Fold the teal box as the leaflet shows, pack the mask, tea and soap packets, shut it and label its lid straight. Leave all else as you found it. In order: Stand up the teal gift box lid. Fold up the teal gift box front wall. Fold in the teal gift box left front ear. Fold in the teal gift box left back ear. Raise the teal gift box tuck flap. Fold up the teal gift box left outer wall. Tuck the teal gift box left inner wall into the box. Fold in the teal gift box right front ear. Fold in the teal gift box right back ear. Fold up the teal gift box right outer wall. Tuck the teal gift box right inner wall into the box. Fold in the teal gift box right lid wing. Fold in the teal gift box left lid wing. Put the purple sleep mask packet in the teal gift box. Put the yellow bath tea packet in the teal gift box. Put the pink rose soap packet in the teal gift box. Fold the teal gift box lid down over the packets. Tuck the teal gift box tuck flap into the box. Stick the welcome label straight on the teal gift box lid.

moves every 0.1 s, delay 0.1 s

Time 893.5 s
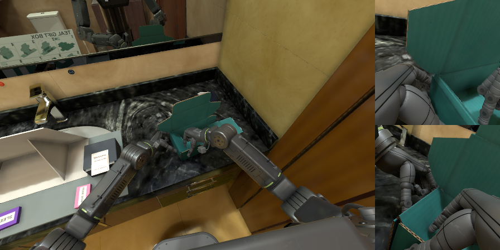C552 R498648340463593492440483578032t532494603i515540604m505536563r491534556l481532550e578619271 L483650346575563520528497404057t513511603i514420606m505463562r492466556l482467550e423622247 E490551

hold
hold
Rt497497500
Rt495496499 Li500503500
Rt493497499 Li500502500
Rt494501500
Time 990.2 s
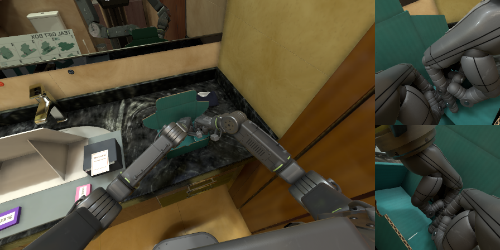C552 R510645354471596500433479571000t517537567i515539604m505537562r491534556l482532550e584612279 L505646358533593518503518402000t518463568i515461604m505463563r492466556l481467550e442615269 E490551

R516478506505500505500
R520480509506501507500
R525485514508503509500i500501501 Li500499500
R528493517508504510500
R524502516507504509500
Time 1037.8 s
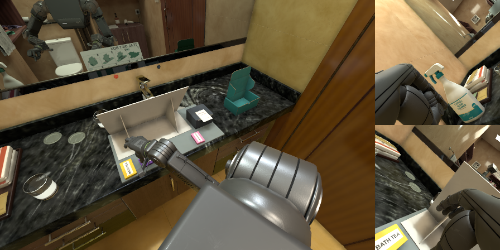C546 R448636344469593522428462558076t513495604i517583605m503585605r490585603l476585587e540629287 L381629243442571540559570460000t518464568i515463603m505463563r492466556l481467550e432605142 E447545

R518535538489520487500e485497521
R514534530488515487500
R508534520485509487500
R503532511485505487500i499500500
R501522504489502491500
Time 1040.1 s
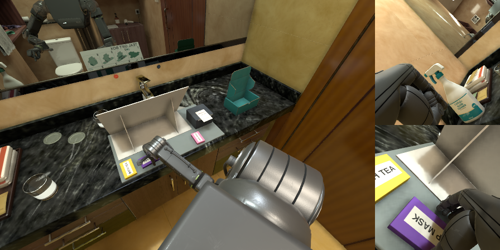C546 R454668360500600500442500582076t513495604i517583605m503584605r490584603l476584588e528628296 L381629243442571540558570460000t518464568i515463603m505463563r492466556l481467550e432605141 E447545

hold
Rt500504500i500497500m500497500r500498500l500501500
Rt500507500i500495500m500495500r500496500l500499501
Rm500495500
Rt500506500i500496500m500495500r500496500l501496502
Rt500507500i500495500m500495500r500496500
Rt500507500m500495500r500496500l500497501
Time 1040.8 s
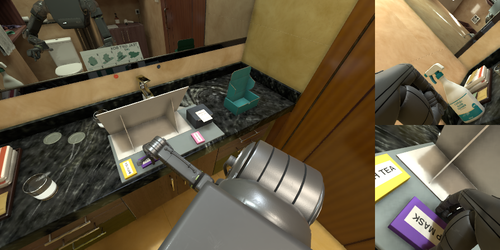C546 R454668360500600500442500582064t513502604i517578605m503578605r490579602l476582589e528628296 L381629243442571540558570460000t518464568i515463603m505463563r492466556l481467550e432605141 E447545

Rt500506500i500495500m500495500r500496500l500496502
Rt500505500i500495500m500495500r500496500
Rt499500500m500495500r500496500l500494502
Rt500504500i500499500m500499500r500494500l500492501
Rt500510500i500498500
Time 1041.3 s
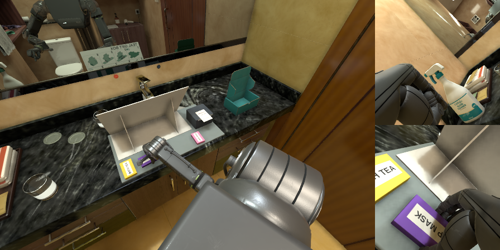C546 R454668360500600500442500582052t513507604i517572605m503572605r490573602l477577591e528628296 L381629243442571540559570460000t518464568i515463603m505463563r492466556l481467550e432605141 E447545

Rt501515499i500496500m500499500
Rr500499500
Ri500494500m500496500l500499500
hold
Rt499512499m500496499
hold
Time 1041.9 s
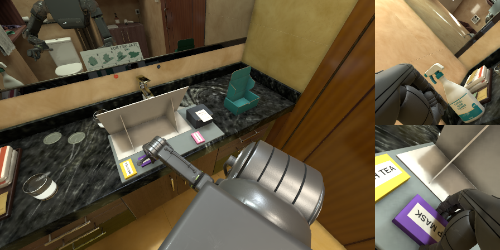C546 R454668360500600500442499582050t514510604i517573605m503572606r490572603l477569592e528628296 L381629243442571540558570460000t518464568i515463603m505463563r492466556l481467550e432605141 E447545

hold
R501490500
R501478499501500501500
R501464499505500504500
R503456498509500506500
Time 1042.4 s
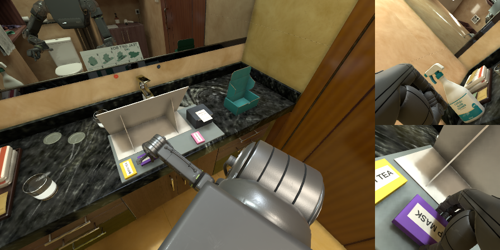C546 R454664360499600501442498582050t513510604i517572605m503572605r489572603l477569592e528628296 L381629243442571540558570459000t518464568i515463603m505463563r492466556l481467550e432605141 E447545

R508452497512500508500
R515451496513500509500
R524453495513500510500
R531457494513500509500
R537459493513500509500
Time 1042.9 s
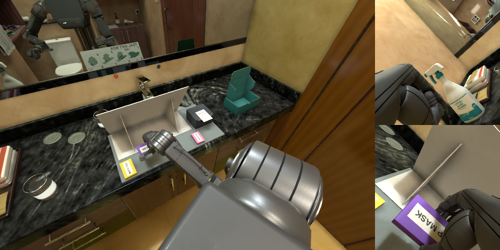C546 R459644359487597518444477580050t513510604i517572605m503572605r489572603l477569592e536629293 L381629243442571540558570460000t518464568i515463603m505463563r492466556l481467550e432605141 E447545

R538462493512500508500
R528473494508500506500
hold
hold
hold
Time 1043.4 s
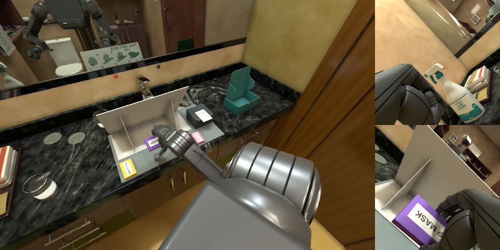C546 R470632357478593530447463576050t513510604i517572605m503572605r489572603l477569592e549627287 L381629243442571540558570460000t518464568i515463603m505463563r492466556l481467550e432605142 E447545

hold
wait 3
R502500500
hold
hold
hold
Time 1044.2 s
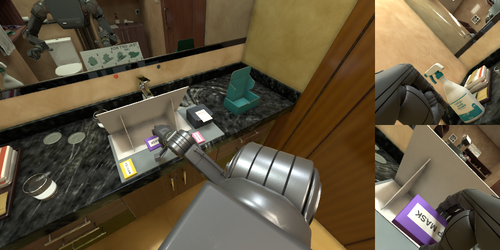C546 R470632357478593530447463576050t513510604i517572605m503572605r489572603l477569592e550627286 L381629243442571540559570459000t518464568i515463603m505463563r492466556l481467550e432605141 E447545

R522499506
R542499512
R558499517
R563499518
R563499519
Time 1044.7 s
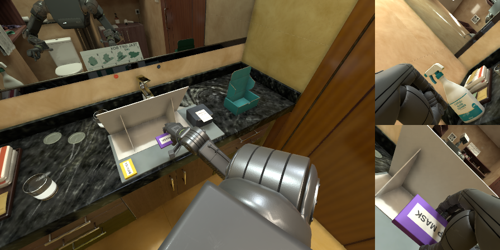C546 R484632361478593530447463576050t513510604i517572605m503572605r489572603l477569592e560624286 L381629243442571540558570460000t518464568i515463603m505463563r492466556l481467550e432605141 E447545

R559500518
R541499513
R522499506
hold
hold
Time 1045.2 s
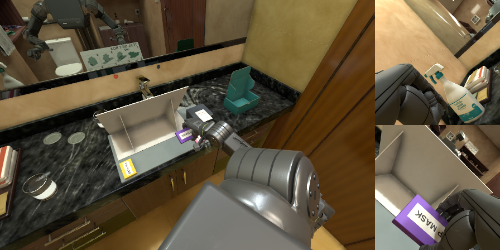C546 R502632367478593530447463576050t513510604i517572605m503572605r489572603l477569592e576613285 L381629243442571540558570459000t518464568i515463603m505463563r492466556l481467550e432605141 E447545

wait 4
R500500499
hold
hold
hold
B500497500
B500489501
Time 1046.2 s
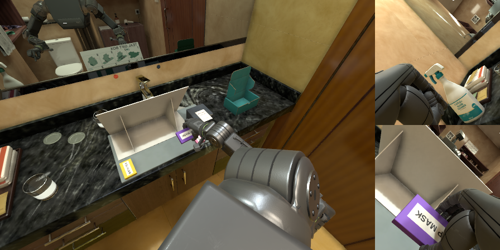C546 R502632367478593530447463576050t513510604i517572605m503572605r489572603l477569592e576613285 L381629243442571540558570459000t518464568i515463603m505463563r492466556l481467550e432605141 E447545

B501476502
B502464503
B502454504
B502447505
B502442505
